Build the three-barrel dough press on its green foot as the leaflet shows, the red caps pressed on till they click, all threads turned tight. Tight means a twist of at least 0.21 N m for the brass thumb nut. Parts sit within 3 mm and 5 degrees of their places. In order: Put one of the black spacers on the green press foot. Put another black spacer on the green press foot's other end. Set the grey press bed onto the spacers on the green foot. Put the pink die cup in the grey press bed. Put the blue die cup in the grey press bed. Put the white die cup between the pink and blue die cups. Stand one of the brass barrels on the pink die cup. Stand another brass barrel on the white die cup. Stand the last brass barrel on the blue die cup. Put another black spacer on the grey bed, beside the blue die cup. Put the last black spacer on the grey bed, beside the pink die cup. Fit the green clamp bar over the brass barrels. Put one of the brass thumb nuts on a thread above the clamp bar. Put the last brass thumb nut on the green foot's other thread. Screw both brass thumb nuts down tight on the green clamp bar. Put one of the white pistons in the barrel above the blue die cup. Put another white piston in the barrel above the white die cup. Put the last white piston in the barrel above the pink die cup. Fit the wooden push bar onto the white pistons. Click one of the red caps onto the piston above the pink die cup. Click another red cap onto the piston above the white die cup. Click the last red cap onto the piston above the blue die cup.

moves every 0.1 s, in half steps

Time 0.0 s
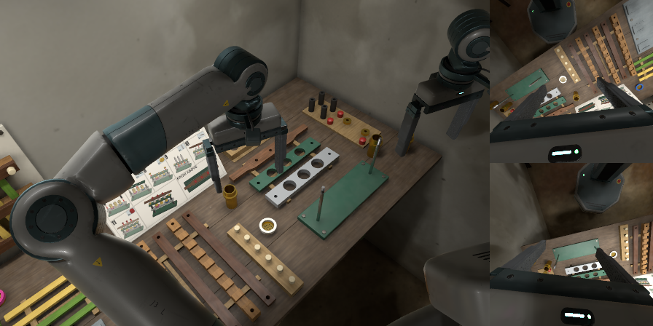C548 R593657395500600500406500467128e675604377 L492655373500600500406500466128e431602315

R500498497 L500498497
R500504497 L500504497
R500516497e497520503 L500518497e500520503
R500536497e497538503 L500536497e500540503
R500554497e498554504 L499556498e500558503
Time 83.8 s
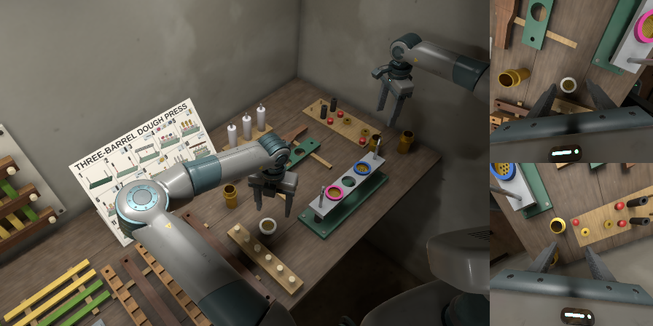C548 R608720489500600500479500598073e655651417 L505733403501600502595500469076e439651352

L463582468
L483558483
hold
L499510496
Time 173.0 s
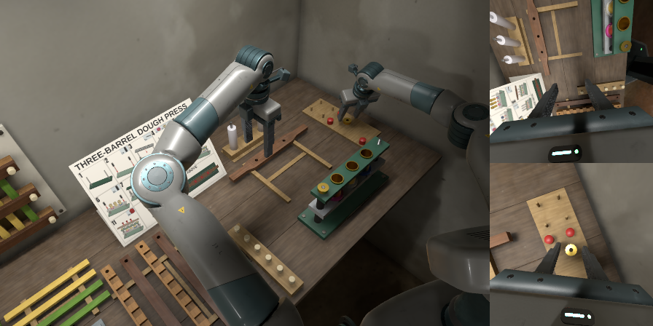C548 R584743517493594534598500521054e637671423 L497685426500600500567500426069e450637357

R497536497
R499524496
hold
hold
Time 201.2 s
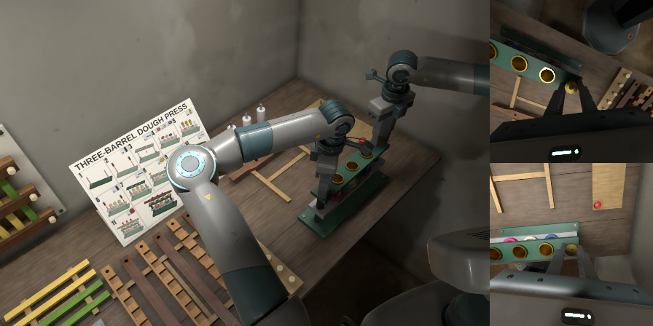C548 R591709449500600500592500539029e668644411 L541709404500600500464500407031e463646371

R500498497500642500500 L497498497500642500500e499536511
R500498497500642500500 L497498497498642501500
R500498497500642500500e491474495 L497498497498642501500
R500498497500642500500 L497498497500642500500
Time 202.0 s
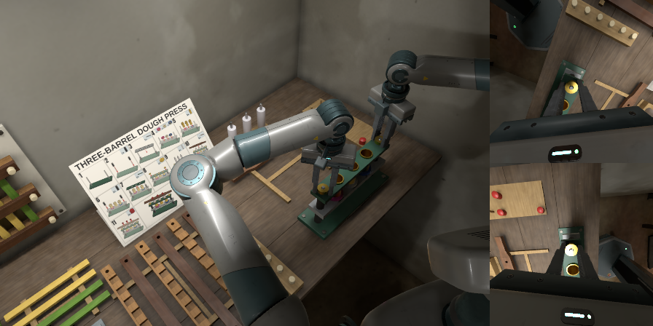C548 R591709449500600500539500408029e667636409 L541709404501600500407500536031e463657374

R500498497500636500500 L497498497501636502500
R500498497500598500500 L497498497501600502500
R500498497500556500500
hold
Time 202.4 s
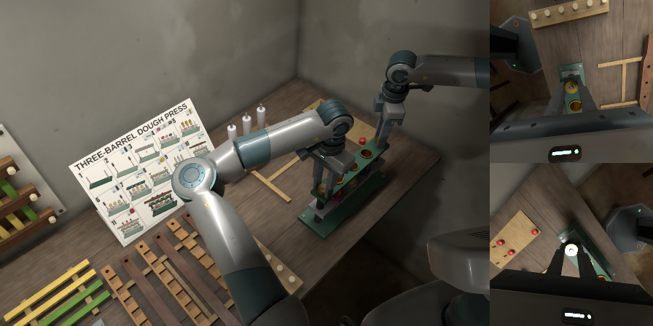C548 R591709449500600500488500401029e666632407 L541709404500600500437500578031e463660375

hold
hold
hold
R500498497500500500510 L497500497501500502510
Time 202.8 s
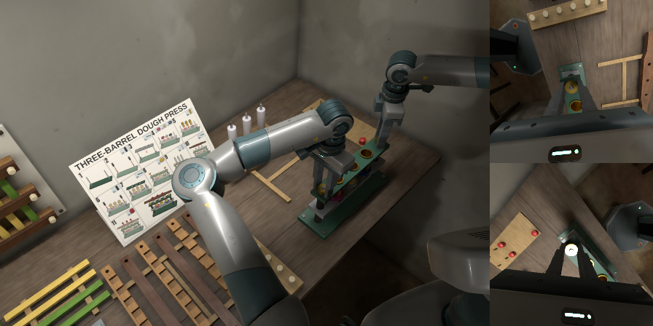C548 R591709449500600500486500401030e665632407 L541709404501600500438500579031e463660375

R500500497 L497500497501500502508
R497498497
R497498497500492500500 L500498497500492500500
R497496497500456500500 L502496499500456500500
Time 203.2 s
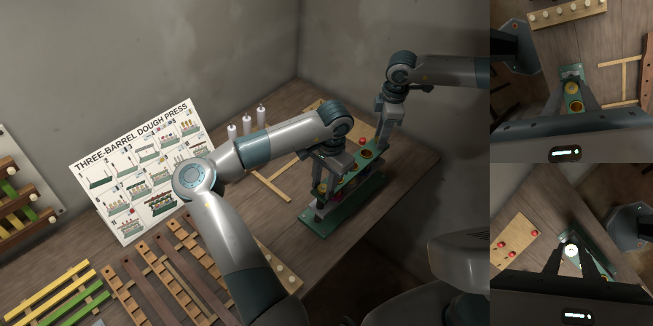C548 R591709449500600500488500401039e666632407 L541709404500600500437500578039e463660375

R499496498500414500500 L500496497500414500500
R499496498500380500500e502524512 L500498497500380500500e498474494
R500498497500364500500 L500498497500364500500
R499498496500360500500 L499498498500360500500
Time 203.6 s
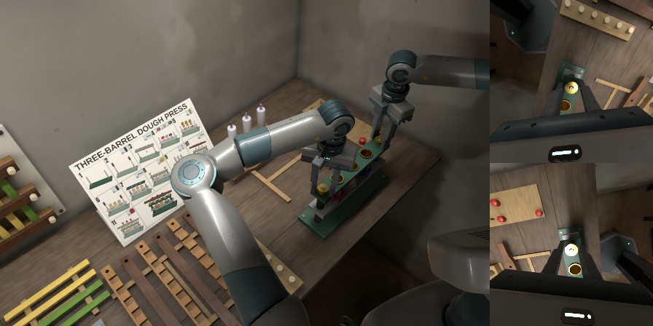C548 R591709449500600500548500413039e666635409 L541709404500600500403500526039e463657374

R500498497500358500500 L499498498500358500500
R499498498500358500500 L499498498500358500500
R499498498500358500500e499526508 L500498497502358499500e495470491
R499498498500358500500 L499498496502358499500
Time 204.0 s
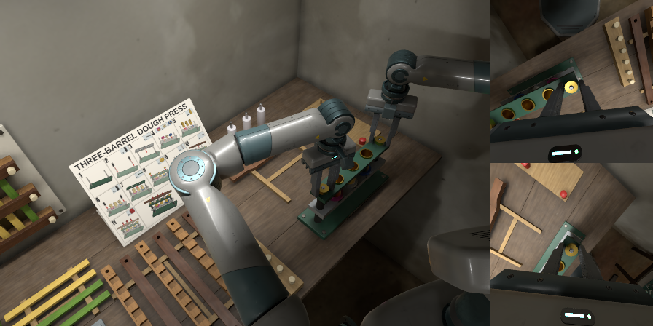C548 R591709449500600499596500472039e667640410 L541709404500600500413500450039e463652373

R500498497500358500500 L499498496502358499500
R499498496501358502500 L497498497500358500500
R499498498501358502500e499524508 L499498498500358500500e502466490
R499498498500358500500 L499498498500358500500
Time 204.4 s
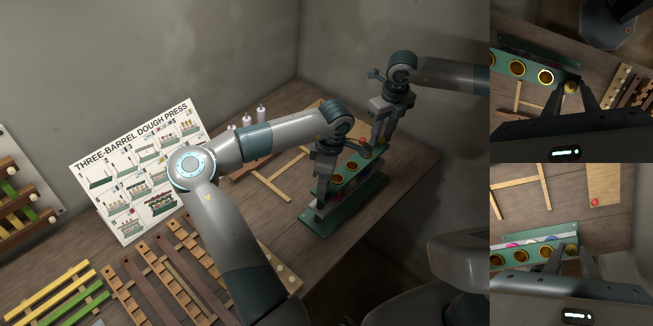C548 R591709449500600500588500548039e668644411 L541709404500600500474500404039e463647371

R499498498500358500500 L500498497502358499500
R497498497500358500500 L500498497502358499500
R500498497500356500500e498520507 L497498497500356500500e505464488
R500498497501356502500 L499498498500356500500
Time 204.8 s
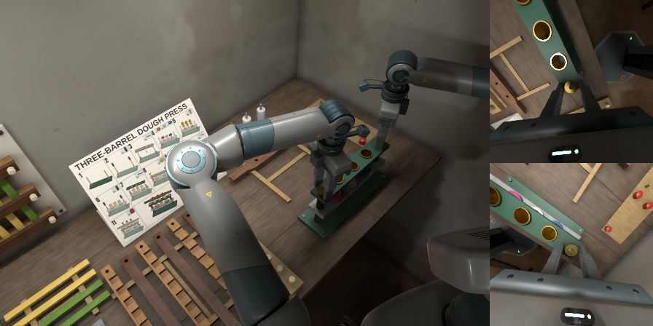C548 R591709449500600500528500596039e668647412 L541709404500600500550500413039e464641369

R500498497501358502500 L499498498500358500500
R500498497500358500500 L500498497502358499500
R499498498502358499500e494518508 L500498497502358499500e510460487
R497498497502358499500 L500498497500358500500
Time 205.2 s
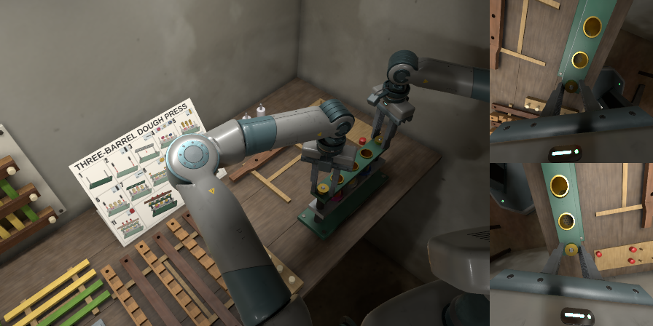C548 R591709449500600500452500588039e668650413 L541709404500600500597500474039e465634367

R497498497500358500500 L497498497500358500500
R499498496500358500500 L497498497500358500500
R499498498500358500500e495516507 L499498498500358500500e519452482
R499498498500358500500 L499498498500358500500
